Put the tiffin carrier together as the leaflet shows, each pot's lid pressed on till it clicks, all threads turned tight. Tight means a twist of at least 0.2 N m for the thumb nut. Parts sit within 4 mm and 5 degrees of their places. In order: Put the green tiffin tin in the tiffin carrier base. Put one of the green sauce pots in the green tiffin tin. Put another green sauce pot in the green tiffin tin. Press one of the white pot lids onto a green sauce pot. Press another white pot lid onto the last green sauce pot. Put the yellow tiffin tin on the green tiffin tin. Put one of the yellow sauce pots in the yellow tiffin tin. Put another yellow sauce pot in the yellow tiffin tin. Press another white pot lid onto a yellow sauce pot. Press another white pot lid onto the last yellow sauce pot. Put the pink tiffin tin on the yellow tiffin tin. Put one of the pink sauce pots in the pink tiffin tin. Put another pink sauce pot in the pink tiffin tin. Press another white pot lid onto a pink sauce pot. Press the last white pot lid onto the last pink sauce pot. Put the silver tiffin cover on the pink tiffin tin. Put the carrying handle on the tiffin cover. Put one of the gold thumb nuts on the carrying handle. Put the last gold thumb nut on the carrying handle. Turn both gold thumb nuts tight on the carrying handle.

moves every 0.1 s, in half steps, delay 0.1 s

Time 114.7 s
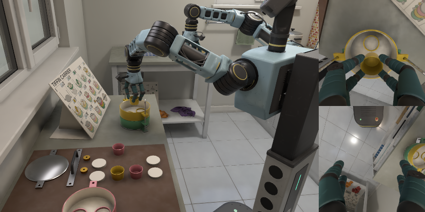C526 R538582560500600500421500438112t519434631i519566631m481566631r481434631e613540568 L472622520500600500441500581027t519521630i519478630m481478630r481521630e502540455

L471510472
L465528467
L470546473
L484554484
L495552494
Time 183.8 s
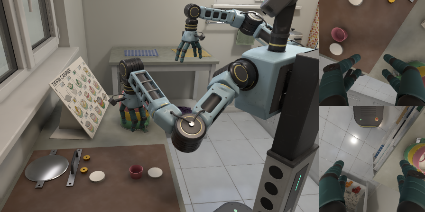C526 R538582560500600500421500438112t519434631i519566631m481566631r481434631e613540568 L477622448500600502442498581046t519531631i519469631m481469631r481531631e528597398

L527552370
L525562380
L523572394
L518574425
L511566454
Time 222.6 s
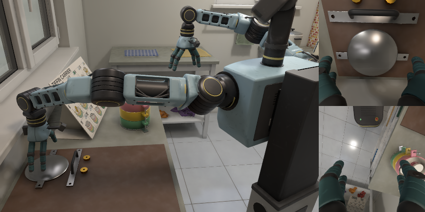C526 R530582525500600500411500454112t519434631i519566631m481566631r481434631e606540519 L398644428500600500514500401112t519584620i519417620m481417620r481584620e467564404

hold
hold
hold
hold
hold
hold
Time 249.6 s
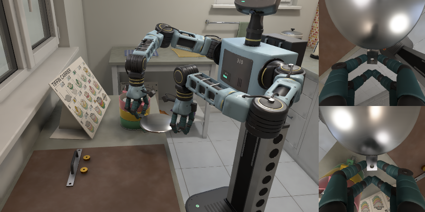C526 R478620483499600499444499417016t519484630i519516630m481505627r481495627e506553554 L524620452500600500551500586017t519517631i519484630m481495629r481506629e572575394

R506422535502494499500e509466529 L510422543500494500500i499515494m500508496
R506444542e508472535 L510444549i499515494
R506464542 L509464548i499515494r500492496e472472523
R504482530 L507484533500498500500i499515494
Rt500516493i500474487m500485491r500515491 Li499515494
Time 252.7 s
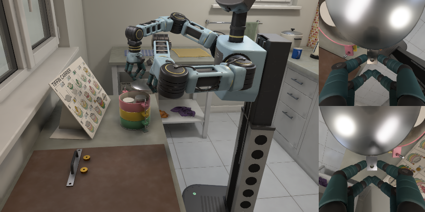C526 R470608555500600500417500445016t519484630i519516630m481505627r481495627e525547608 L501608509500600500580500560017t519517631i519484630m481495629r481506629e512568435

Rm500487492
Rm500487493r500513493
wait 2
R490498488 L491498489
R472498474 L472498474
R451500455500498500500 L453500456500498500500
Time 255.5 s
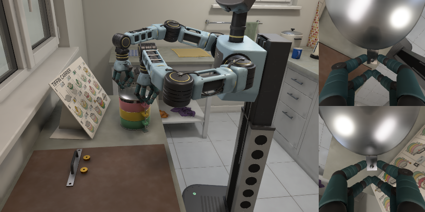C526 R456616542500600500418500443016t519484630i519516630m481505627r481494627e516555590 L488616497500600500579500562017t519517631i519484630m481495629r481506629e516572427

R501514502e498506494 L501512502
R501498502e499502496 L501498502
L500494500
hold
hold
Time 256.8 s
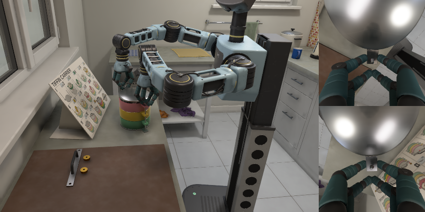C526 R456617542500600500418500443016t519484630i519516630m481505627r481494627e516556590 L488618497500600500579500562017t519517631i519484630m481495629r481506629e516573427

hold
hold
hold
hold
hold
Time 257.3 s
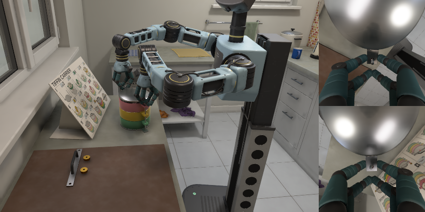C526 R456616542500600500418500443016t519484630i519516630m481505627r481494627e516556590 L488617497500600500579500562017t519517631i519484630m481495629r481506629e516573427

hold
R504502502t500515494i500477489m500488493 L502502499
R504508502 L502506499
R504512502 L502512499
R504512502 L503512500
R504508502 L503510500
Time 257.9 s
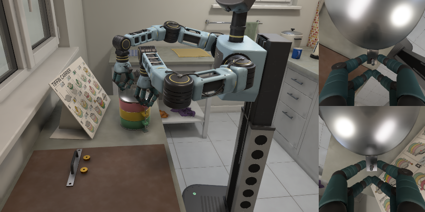C526 R456618542500600500418500443016t519484630i519516630m481505627r481494627e516556590 L488619497500600500579499562017t519517631i519484630m481495629r481506629e516573427

hold
hold
R503500500
hold
hold
hold
L503498500
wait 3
L503498500
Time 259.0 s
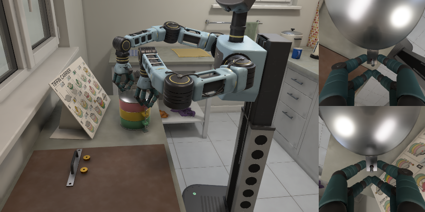C526 R456619542500600500418500443016t519484630i519516630m481506627r481495627e516557590 L488619497500600500579500562017t519517631i519484630m481495629r481506629e517574427

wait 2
Rm500489493r500512493
Rt500512496i500481492m500492495r500508495 Lt500493498i500513495m500506497r500494497
Rt500505498i500493497m500498498r500502498 Lt500497499i500505498m500501499r500499499
Rt500499500i500501500m500503500r500497500 Lt500501500i500499500m500498500r500502500
Rt500497500i500503500m500505501r500495501 Lt500503500i500497500m500496500r500504500
Rt500495500i500504500m500506501r500494501 Lt500505500i500495500m500494500r500506500
Rt500492500i500508500m500513502r500487502 Lt500509500i500491500m500485501r500514501
Rt500495501i500505501m500513503r500486503 Lt500505500i500494500m500485502r500514502
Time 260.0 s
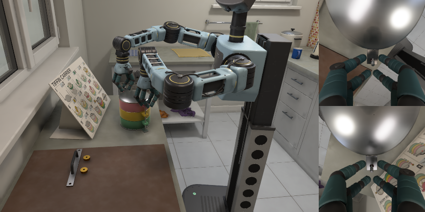C526 R456619542500600500418500443027t519478630i519521630m481513628r481487628e516557590 L488619497500600500579500562029t519524631i519479631m481487629r481514629e517573427

Rm500511503r500489503 Lt500501500m500488502r500511502
R503498500m500507502r500493502 L501498502
R503480500i500501500 L501482502
R503458500 L501460502
R503436503 L501436502
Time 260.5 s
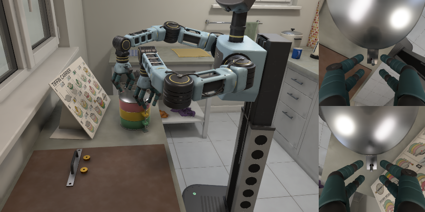C526 R456615542500600500418500443033t519475631i519525631m481525631r481475631e516556590 L488615497500600500579500562033t519525631i519475631m481475631r481524631e516572427

R504426502 L503424500
R504442502 L503440500498502501500
R503468500 L503466500
hold
L501498502500500500500
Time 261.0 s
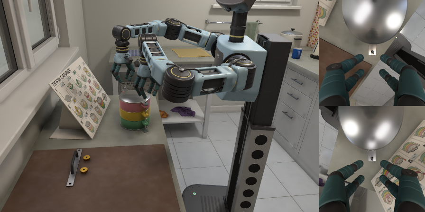C526 R456606542500600500418500443034t519475631i519525631m481525631r481475631e517552589 L488606497500600500579500561033t519525631i519475631m481475631r481525631e516568428

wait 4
R504500502
hold
hold
hold
R504498502 B501500497
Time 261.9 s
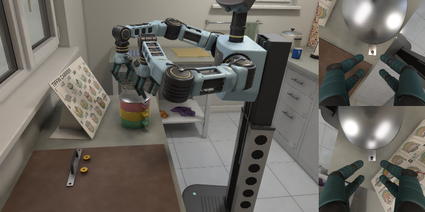C526 R456606542500600500418500443034t519475631i519525631m481525631r481475631e517552589 L488606497500600500579500561033t519525631i519475631m481475631r481525631e516568428

B503499485
B507499468
B510498450
B513497438
B514497432
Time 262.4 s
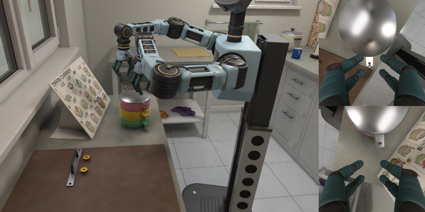C526 R456606561500600500411500454034t519475631i519525631m481525631r481475631e523552600 L482606512500600500586500551033t519525631i519475631m481475631r481525631e501568440

B514497432
B512497438
R506496498500500500500 L506496498 B510497449
B507499464
B504500482
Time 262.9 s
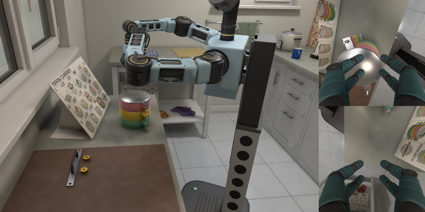C526 R462606592500600500403500474034t519475631i519525631m481525631r481475631e535552615 L477606539500600500595500532033t519525631i519475631m481475631r481525631e481568463

hold
hold
hold
hold
hold
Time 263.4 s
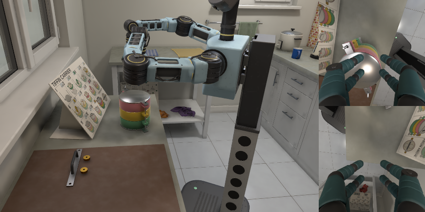C526 R462606591500600500403500474034t519475631i519525631m481525631r481475631e535552616 L477606538500600500595500531033t519525631i519475631m481475631r481525631e480568464

R507476505 L493500480500496500500t500499500i500502500m500502500r500498500
R515450508 L481498453500490500500t500495499i500508498m500509498r500491498
R541432523 L467498421500474500500t500498499i500504499m500504499r500496499
R568430540 L459498401500456500500t500493498i500510497m500510497r500490497
R593444560e575466583 L456500395500438500500t500501501i500497501m500496501r500504501
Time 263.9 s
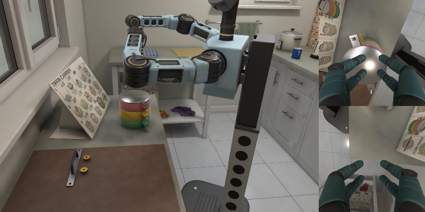C526 R469596596500600500403500474034t519475631i519525631m481525631r481475631e540548621 L471606525500600501588500547020t519519629i519483629m481483629r481517629e483569454

R607462575e589474590 L459500399498426501500
R614476579 L459500404498420501500i500494502m500494502r500506502
R617482580 L460500406497418500500
R615482578 L460504406500416500500t500501500
R617482577 L460508406500416500500
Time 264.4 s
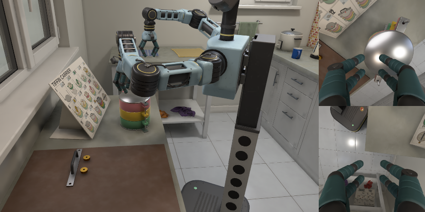C526 R490591611499600500403499474034t519475631i519525631m481525631r481475631e561545640 L462606506500600500552499586029t519523631i519477631m481477631r481523631e491570437

R617482577e610514556 L460514406498418501500
R617482577e611520548 L460516406497418500500
R615482578e612526539 L460518406497418500500
R611484576e607532530 L460520406498418501500
R599486568 L461520407498418501500
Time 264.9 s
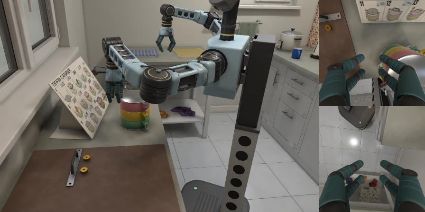C526 R514587627499600500403499474034t519475631i519525631m481525631r481475631e586550650 L453610486501600500492500600030t519523631i519477631m481477631r481523631e500570427

R583488555 L461520407498418501500
R555492535 L460520406498418501500
L458522407498418501500
L458522407498418501500
L460522406498418501500
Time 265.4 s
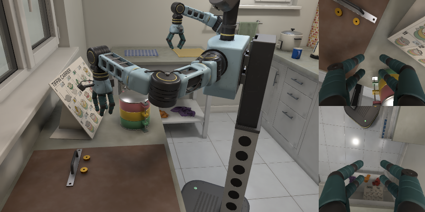C526 R525585634500600500403500474034t519475631i519525631m481525631r481475631e596554652 L444615466500600500436500577030t519523631i519477631m481477631r481523631e506571422

L460520406498418501500
L461520407498418501500
L461518407498418501500
L460520406498420501500
L456524401498422501500
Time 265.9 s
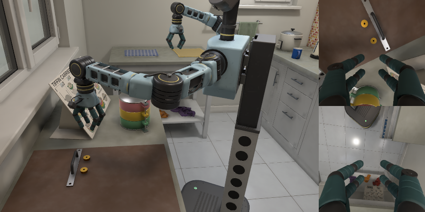C526 R525585634500600500403500474034t519475631i519525631m481525631r481475631e596554652 L435620446501600500403501525030t519523631i519477631m481477631r481523631e507572421

L455530397498430501500
L455544400498448501500
L461556410498468501500
L473562437e476508521
L485558463
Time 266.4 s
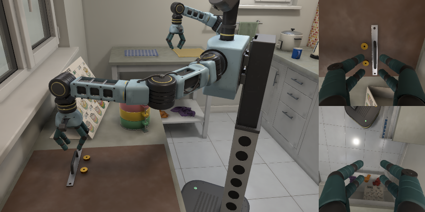C526 R525585634500600500403500474034t519475631i519525631m481525631r481475631e596554652 L425630425501600501401501489030t519523631i519477631m481477631r481523631e502574426

L494538487498500504500
hold
L501502502
hold
hold
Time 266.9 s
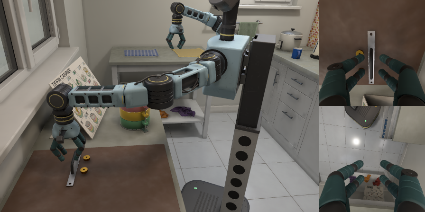C526 R525585634500600500403500474034t519475631i519525631m481525631r481475631e596554652 L424635423500600500401500489030t519523631i519477631m481477631r481523631e501574426

hold
hold
L503498500
R501500502
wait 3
L502506514499498498500
L502516527499496498500
L502532530
L503542519
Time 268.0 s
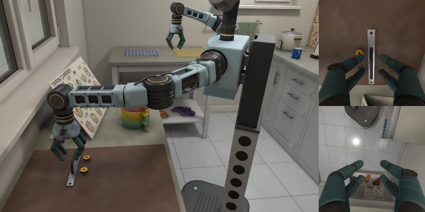C526 R525585634500600500403500474034t519475631i519525631m481525631r481475631e596554652 L424636426500600499401500487030t519523631i519477631m481477631r481523631e501575427

L502542509
L504532502
L503518500
hold
hold
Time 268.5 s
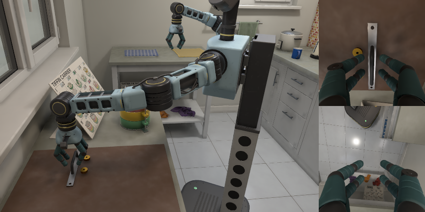C526 R525585634500600500403500474034t519475631i519525631m481525631r481475631e596554652 L424644427500600499401500487030t519523631i519477631m481477631r481523631e500577427

hold
hold
hold
hold
L503496500
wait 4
L501500502503500500500t500495500i500505500m500505500r500495500
hold
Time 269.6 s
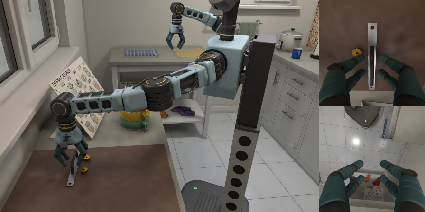C526 R525585634500600500403500474034t519475631i519525631m481525631r481475631e596554652 L424644428500600500401500487025t519521631i519479631m481479631r481521631e500577427

Lt500495500m500505500r500495500
Lt500495500i500505500m500505500r500495500
Lt500495500m500505500r500495500
Lt500495500i500505500m500505500r500495500
Lt500495500i500505500m500505500r500495500
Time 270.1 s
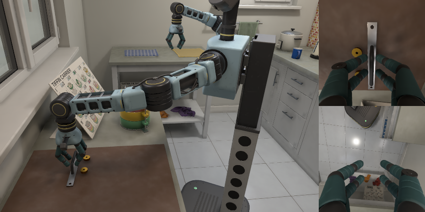C526 R525585634500600500403500474034t519475631i519525631m481525631r481475631e596554652 L424644428500600501401500487013t519514631i519485631m481486631r481514631e500577427

Lt500495500i500505500m500505500r500495500
Lt500495500i500505500m500505500r500495500
Lt500499499i500501499m500502499r500498499
Lt500490495i500516492m500517492r500484492
Lt500480489i500530482m500530481r500471482
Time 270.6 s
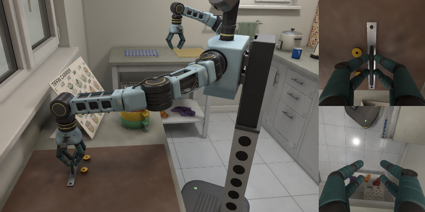C526 R525585634500600500403500474034t519475631i519525631m481525631r481475631e596554652 L424644428500600501401500487005t519510631i519489630m481489631r481510631e500577427

Lt500475484i500537474m500537473r500463473
Lt500476485r500464474
Lm500536474
Lt500477486
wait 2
L503472500
L505446503
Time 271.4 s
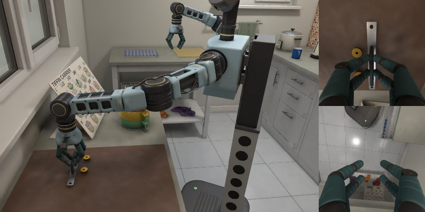C526 R525585634500600500403500474034t519475631i519525631m481525631r481475631e596554652 L424644428500600501401501487003t519509630i519490630m481490631r481509630e500577427

L517414514498502501500
L533402527500508500500
L546406542500520500500
L554424549500534500500
L552444550500542500500
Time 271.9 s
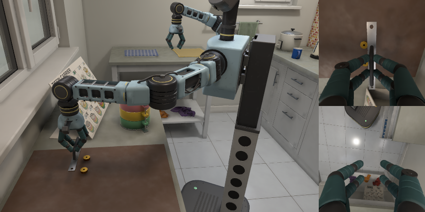C526 R525585634500600500403500474034t519475631i519525631m481525631r481475631e596554652 L429627432500600500400500494003t519509630i519490630m481490631r481509630e507572421

L549460545502546499500
L542468541502546499500
L541470539502548499500
L541472536502548499500
L541472536500548497500
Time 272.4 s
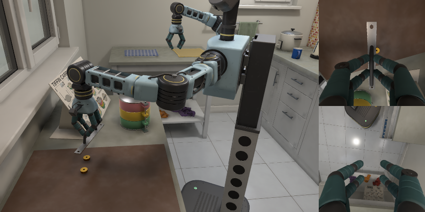C526 R525585634500600500403500474034t519475631i519525631m481525631r481475631e596554652 L439618441499600500404499527003t519509630i519490630m481490631r481509630e512571418

L541472536500546497500
L539472537500546500500
L539472537502546499500
L538472536502546499500
L538472536502546499500
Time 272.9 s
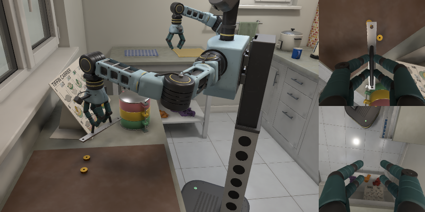C526 R525585634500600500403500474034t519475631i519525631m481525631r481475631e596554652 L448612450500600500421500561003t519509630i519490630m481490631r481509630e515570416

L540472535500546500500t500478487
L541472536500546500500
L541472536500546500500
L539472537502546499500
L538472536502546499500
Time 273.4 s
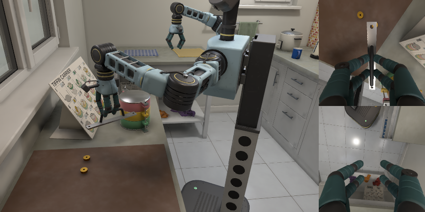C526 R525585634500600500403500474034t519475631i519525631m481525631r481475631e596554652 L455607457499600500444500583003t519509630i519490630m481490631r481509630e517569415

L538472536502546499500
L541474536500546500500
L541476536500546500500
L541476536500546500500
L542480538502546499500
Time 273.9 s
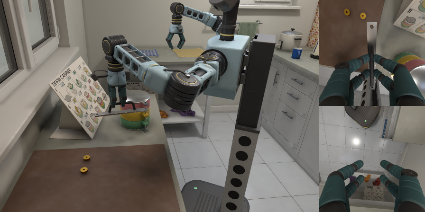C526 R525585634500600500403500474034t519475631i519525631m481525631r481475631e596554652 L463602465499600500475500597003t519509630i519490630m481490631r481509630e517568415

L542482538502546499500
L542486541502546499500
L542488541500546500500
L543492539500546500500
L543496539499546498500
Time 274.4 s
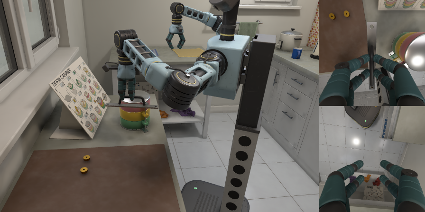C526 R525585634500600500403500474034t519475631i519525631m481525631r481475631e596554652 L472599473499600500510500600003t519509630i519490630m481490631r481509630e516568416

L543498539500546497500
L543500539502546499500
L543498539502546499500
L543498539500546500500
L543498539500546500500
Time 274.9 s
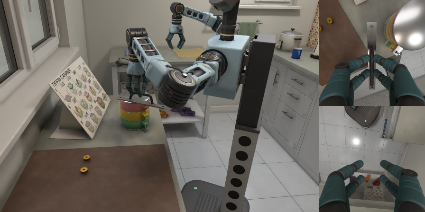C526 R525585634500600500403500474034t519475631i519525631m481525631r481475631e596554652 L481598482500600500543500590003t519509630i519490630m481490631r481509630e513568417

L545500541500546500500
L545500541502546499500
L547498544502546499500e473494520
L557498552502544499500e465488527
L563498559500540500500
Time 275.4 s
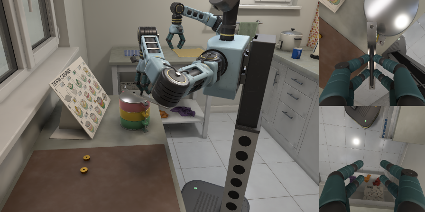C526 R525585634500600500403500474034t519475631i519525631m481525631r481475631e596554652 L490598491500600500571500570003t519509630i519490630m481490631r481509630e507567421

L560504556500530500500
L551508546
L532508528502506499500
hold
L507500502
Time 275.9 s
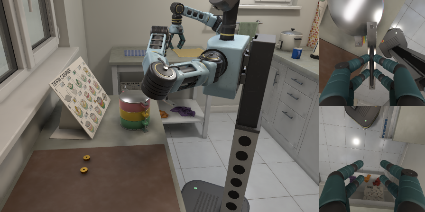C526 R525585635500600500403500474034t519475631i519525631m481525631r481475631e596554652 L501599501499600500582501557003t519509630i519490630m481490631r481509630e500566427

Lt500478488i500536473m500536473
hold
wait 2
L502500499
L500500497
hold
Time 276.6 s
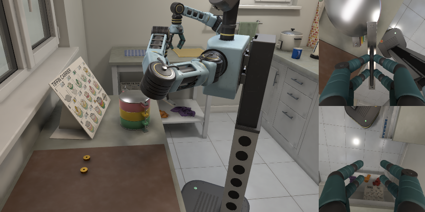C526 R525585635500600500403500474034t519475631i519525631m481525631r481475631e596554652 L501600501500600500582500557003t519509630i519490630m481490630r481509630e500566427

hold
hold
L489500517
L474500538
L455500564
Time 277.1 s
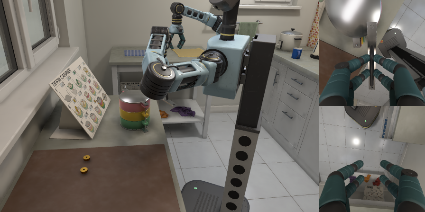C526 R525585634500600500403500474034t519475631i519525631m481525631r481475631e596554652 L499600503500600500582500557003t519509630i519490630m481490630r481509630e498566430

L440500581
L431500595500500500500e436496595
L428498600e443494597
L431498598e453490597
L434498592e462494592
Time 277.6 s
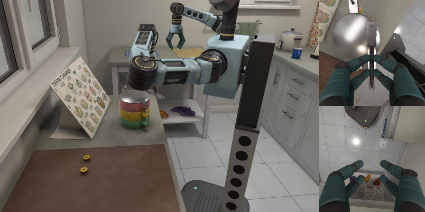C526 R525585635500600500403500474034t519475631i519525631m481525631r481475631e596554652 L485600523501600499582499557003t519509630i519490630m481490630r481509630e485566449

L447500576e475484573
L458500559e485478554
L476498533e493482532
Le497490515
hold
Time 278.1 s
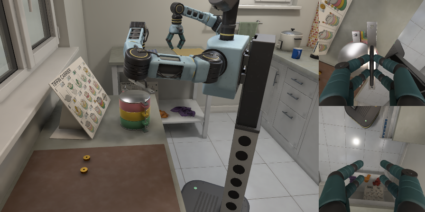C526 R525585635500600500403500474034t519475631i519525631m481525631r481475631e596554652 L476600535500600500582500557003t519509630i519490630m481490630r481509630e481562460

hold
hold
L502500499
hold
L494500487
L481504461500502500500
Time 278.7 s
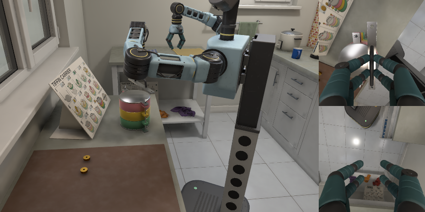C526 R525585635500600500403500474034t519475631i519525631m481525631r481475631e596554652 L476600534500600500582500557003t519509630i519490630m481490630r481509630e482562460

L470506442
L466508432
L472506445
L484502466
hold
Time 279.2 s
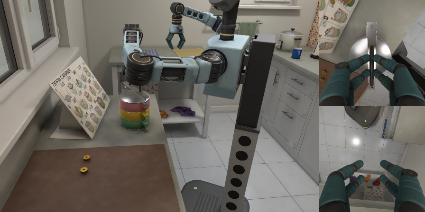C526 R525585634500600500403500474034t519475631i519525631m481525631r481475631e596554652 L470602523500600501582499557003t519509630i519490630m481490630r481509630e484564450

L500498497497502500500
hold
hold
hold
L503500497
L503504500500498500500
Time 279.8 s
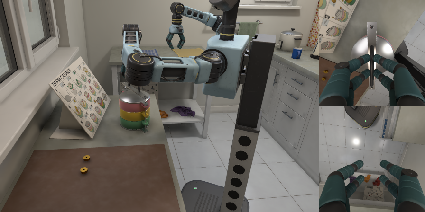C526 R525585635500600500403500474034t519475631i519525631m481525631r481475631e596554652 L469602523500600499583500556003t519509630i519490630m481490630r481509630e484564451

L503508500
L503510500
L502512499
L502512496
L502512496
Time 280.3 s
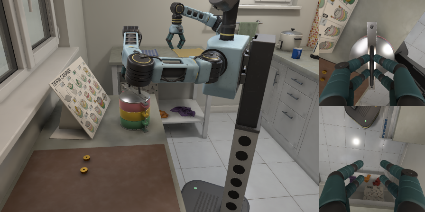C526 R525585635500600500403500474034t519475631i519525631m481525631r481475631e596554652 L470604523501600499582500557003t519509630i519490630m481490630r481509630e484565450

L503512497
L502512499
L502514499
L502514499
L502512499t500479489i500536474r500464473
